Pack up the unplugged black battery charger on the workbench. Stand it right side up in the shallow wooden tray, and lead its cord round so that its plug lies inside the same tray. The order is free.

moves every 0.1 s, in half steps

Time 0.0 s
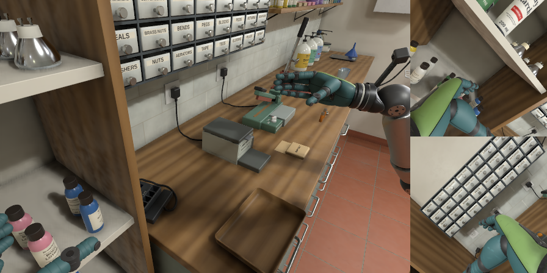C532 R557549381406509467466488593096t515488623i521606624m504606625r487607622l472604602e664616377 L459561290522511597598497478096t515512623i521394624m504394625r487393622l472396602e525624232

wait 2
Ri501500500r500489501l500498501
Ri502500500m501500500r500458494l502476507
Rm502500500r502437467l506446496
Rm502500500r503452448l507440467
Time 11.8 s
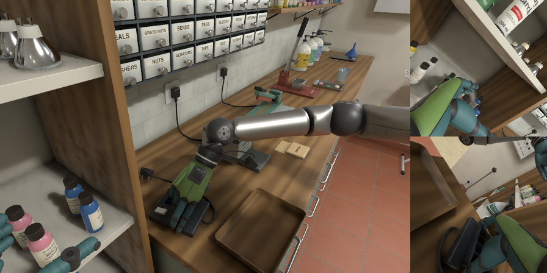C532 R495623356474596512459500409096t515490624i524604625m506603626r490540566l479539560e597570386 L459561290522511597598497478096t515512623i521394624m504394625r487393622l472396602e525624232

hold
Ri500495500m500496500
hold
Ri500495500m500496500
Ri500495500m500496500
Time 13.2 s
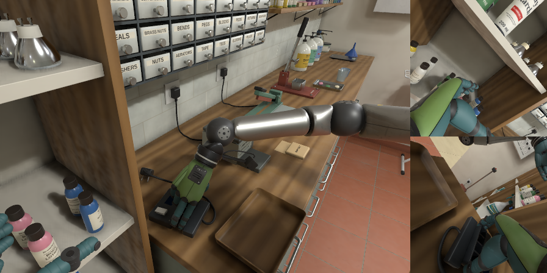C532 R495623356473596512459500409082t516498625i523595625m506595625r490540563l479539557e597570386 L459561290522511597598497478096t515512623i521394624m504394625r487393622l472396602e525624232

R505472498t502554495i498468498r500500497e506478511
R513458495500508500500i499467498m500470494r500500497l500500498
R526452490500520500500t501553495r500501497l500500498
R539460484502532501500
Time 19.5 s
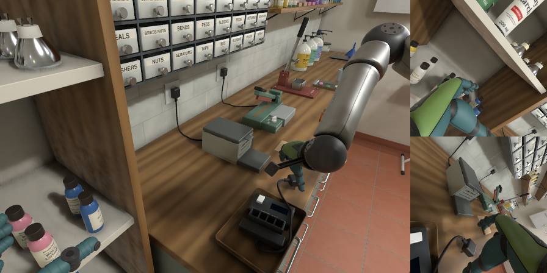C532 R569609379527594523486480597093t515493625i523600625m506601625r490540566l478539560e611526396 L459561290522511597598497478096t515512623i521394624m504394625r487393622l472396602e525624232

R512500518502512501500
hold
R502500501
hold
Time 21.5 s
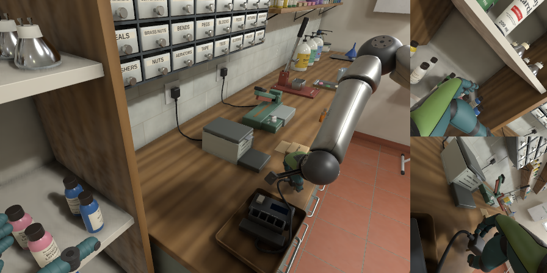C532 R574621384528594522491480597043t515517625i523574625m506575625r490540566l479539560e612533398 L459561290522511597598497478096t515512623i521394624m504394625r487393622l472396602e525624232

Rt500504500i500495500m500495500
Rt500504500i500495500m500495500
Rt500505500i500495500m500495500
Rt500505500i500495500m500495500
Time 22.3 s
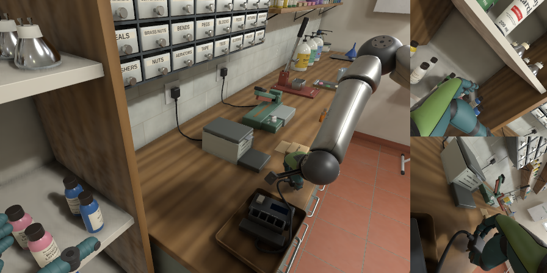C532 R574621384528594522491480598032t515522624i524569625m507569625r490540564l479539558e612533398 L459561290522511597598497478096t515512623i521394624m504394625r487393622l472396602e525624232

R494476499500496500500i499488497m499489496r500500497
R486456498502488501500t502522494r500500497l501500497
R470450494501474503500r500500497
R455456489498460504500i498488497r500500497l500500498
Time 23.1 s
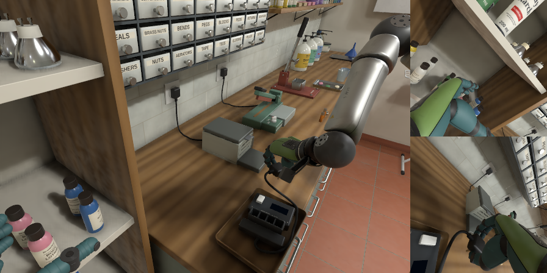C532 R556607380509594532444479580031t516522624i523569625m506569625r490541557l479540552e615522397 L459561290522511597598497478096t515512623i521394624m504394625r487393622l472396602e525624232

R443484482496446505500e536528527
R447486477496446505500r499501499l500501499
R451490472496446505500
R457494468497444503500
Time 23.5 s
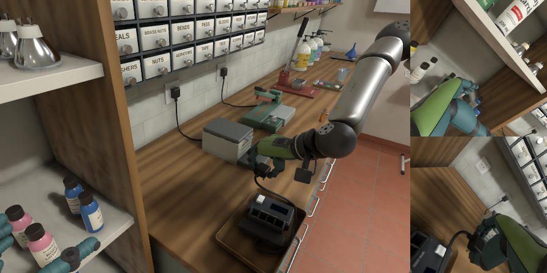C532 R544605375494595530417479552031t516522624i523569625m506569625r490542556l478541551e621525401 L459561290522511597598497478096t515512623i521394624m504394625r487393622l472396602e525624232

R460496467497446503500e521496507
R461498464494446504500e519496506
R464500463494446504500e517498505
R465500461495446502500
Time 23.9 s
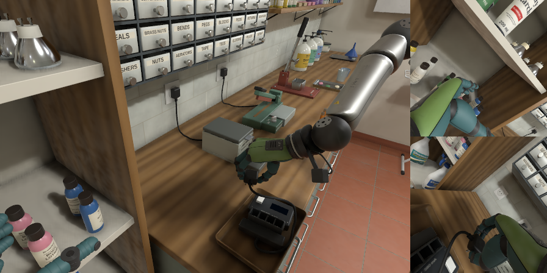C532 R535604367482596523404478515031t516522624i523569625m506569625r490542556l478541551e625524402 L459561290522511597598497478096t515512623i521394624m504394625r487393622l472396602e525624232

R466500457495446502500
R470502452493446501500
R477504447493448501500e488490493
R483506438494448499500
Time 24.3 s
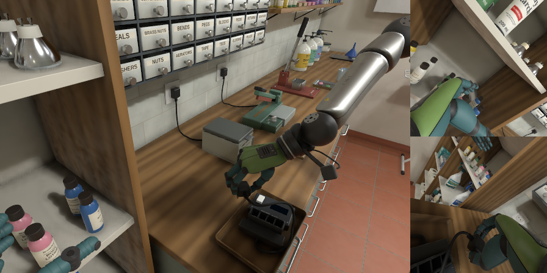C532 R529604355474596511405477477031t515522624i523568625m506569625r490542556l478541551e624523401 L459561290522511597598497478096t515512623i521394624m504394625r487393622l472396602e525624232

R489508434494448499500
R492508431494450499500
R496508439496458500500
R496506448496464498500
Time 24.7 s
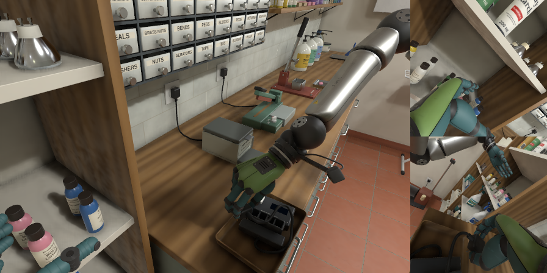C532 R527606341473596499419476447031t515522624i523568625m506569625r490542556l478541551e617519397 L459561290522511597598497478096t515512623i521394624m504394625r487393622l472396602e525624232

R497504462496472498500
R498504473498482499500
R499502487498492499500
hold
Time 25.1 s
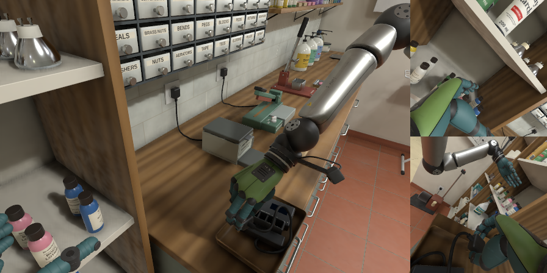C532 R527607336474596494426476438031t515522624i523568625m506569625r490542556l478541551e612516393 L459561290522511597598497478096t515512623i521394624m504394625r487393622l472396602e525624232

hold
hold
R503518499
R504536495
R502544494
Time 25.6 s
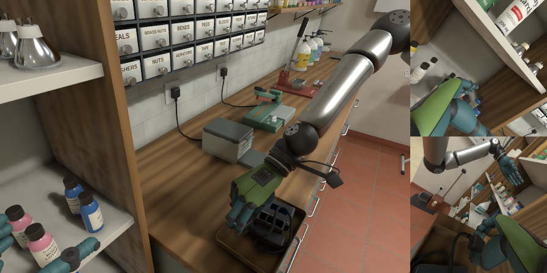C532 R527611335474596494425476438031t515522624i523568625m506569625r490542556l478541551e611521395 L459561290522511597598497478096t515512623i521394624m504394625r487393622l472396602e525624232

R502544496
R502540496499500502500
R503532497
R503518497
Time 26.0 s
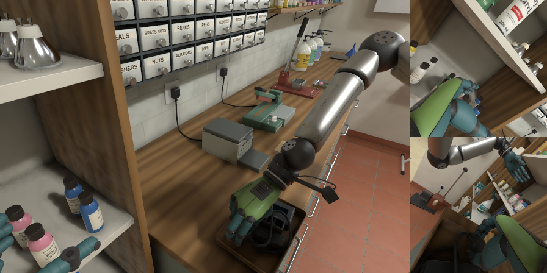C532 R527620335474596494426476438031t515522624i523568625m506569625r490542556l478541551e611531398 L459561290522511597598497478096t515512623i521394624m504394625r487393622l472396602e525624232

R501506498
hold
hold
Rt501512498i499494499m500495499
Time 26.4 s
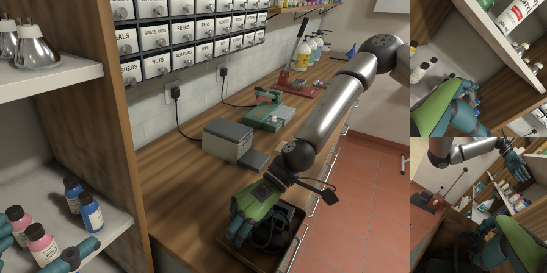C532 R527620334474596494426475438031t514522624i523568625m506569625r490542556l478541551e611532398 L459561290522511597598497478096t515512623i521394624m504394625r487393622l472396602e525624232

Rt499500500i500499500m500499500
Rt500499500i500501500m500501500
Rt501499500i500502500
Rt502499500i500503500m500502500
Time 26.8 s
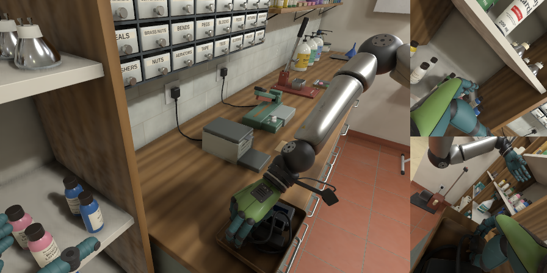C532 R527620334474596494426476438036t513520624i523570625m506571625r490542556l478541551e611532398 L459561290522511597598497478096t515512623i521394624m504394625r487393622l472396602e525624232

Rt502498500i500503500m500502499
Rt502495500i500506500m500505500r500499504l500500502
Rt502495500m500506500l500499503
Rm500504500r500497504l501498504
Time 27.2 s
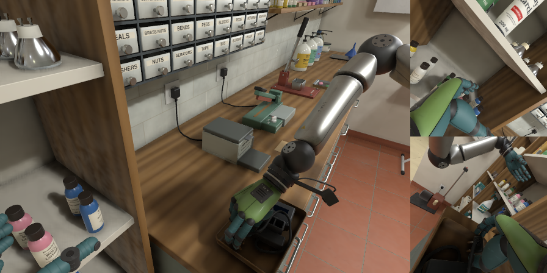C532 R527620334474596494426476438044t515517624i523576625m506577625r490541559l478541553e611532398 L459561290522511597598497478096t515512623i521394624m504394625r487393622l472396602e525624232

Rt501496500m500501500r500499505l501499505
R500490500l500500503
R500470500r500501503l500500503
R500450500t500499500r500500502
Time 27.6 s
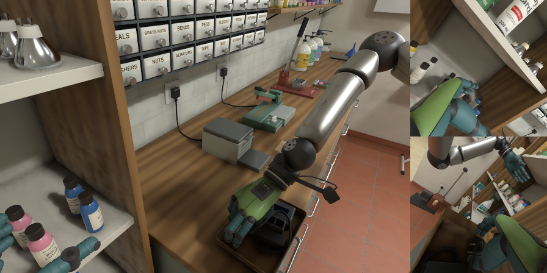C532 R528617334474596494426476438048t515514624i523577625m506578625r490540564l478540558e611529397 L459561290522511597598497478096t515512623i521394624m504394625r487393622l472396602e525624232

R500434500t500502500r500500502
R500430500l501500501
R499436502
R499454502
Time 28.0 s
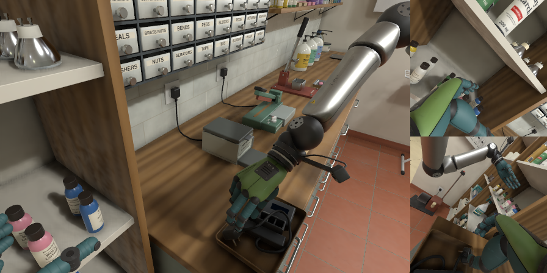C532 R527603334473596494426475438047t516515624i523577625m506578625r490540566l479539559e613514393 L459561290522511597598497478096t515512623i521394624m504394625r487393622l472396602e525624232

hold
hold
R500500500
hold
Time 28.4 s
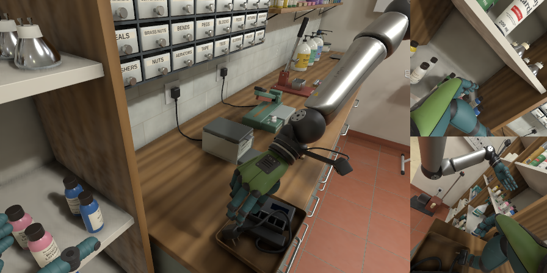C532 R527600334473596494426475438047t516516624i523577625m506578625r490540566l479539559e614511391 L459561290522511597598497478096t515512623i521394624m504394625r487393622l472396602e525624232

R507488499t499495500i500507500m500506500
R518470499t499489500i500512500m500511500
R529452499t500484500i500516500m500515500
R534444497501500498500t500483500i500516500m500517500
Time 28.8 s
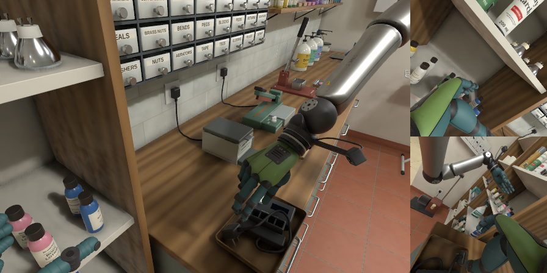C532 R532593334473596494426475438075t515502625i523592626m506591625r490540566l479539559e618504390 L459561290522511597598497478096t515512623i521394624m504394625r487393622l472396602e525624232

R532446496t500483499i500516499m500517500
R528454497i500511499m500512500
R522464499
R518472499500500500500
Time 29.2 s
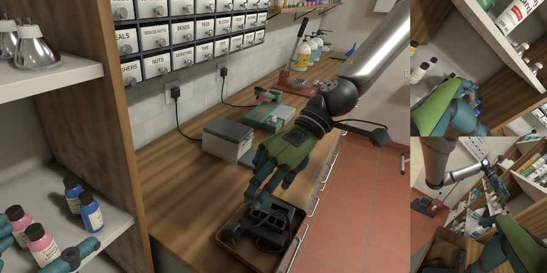C532 R538583333474596494426476438096t515489623i523604625m506606625r490540566l479539559e626493385 L459561290522511597598497478096t515512623i521394624m504394625r487393622l472396602e525624232

R511482500t500499500
R504494500
hold
hold
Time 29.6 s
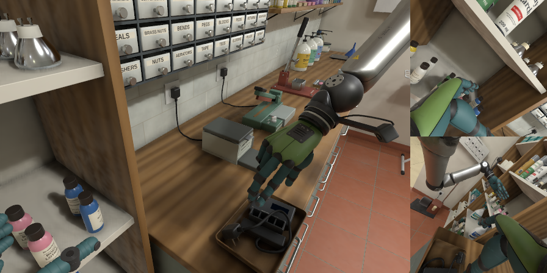C532 R539582333474596494426476438096t515488623i523604625m506606625r490540566l479539559e628490383 L459561290522511597598497478096t515512623i521394624m504394625r487393622l472396602e525624232

hold
hold
hold
hold
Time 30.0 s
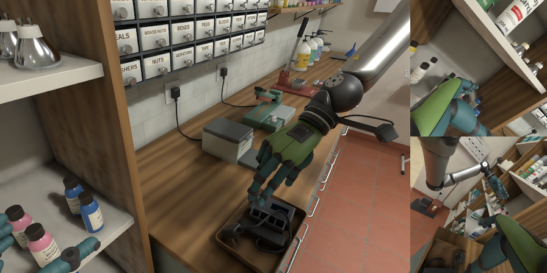C532 R539582333474596494426476438096t515488623i523604625m506606625r490540566l479539559e628490383 L459561290522511597598497478096t515512623i521394624m504394625r487393622l472396602e525624232

hold
hold
hold
hold
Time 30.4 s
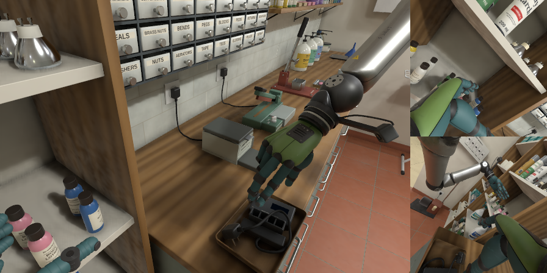C532 R539582333474596494426476438096t515488623i523604625m506606625r490540566l479539559e628490383 L459561290522511597598497478096t515512623i521394624m504394625r487393622l472396602e525624232

done
